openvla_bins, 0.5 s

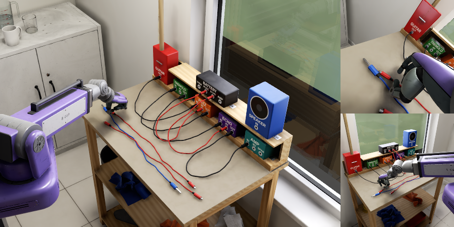R -247 -10 1974, -7 75 65, 67 -45 60, 4, tips 17 31 104, 18 65 105, 6 36 87, -8 31 78, -18 32 70. Base. Camera 2053, 0 -80 -61

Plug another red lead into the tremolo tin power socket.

127 128 133 130 113 117 11 128 128 128 128 128 128 128 128 128 128 128 128 128 128 128 128 128 128
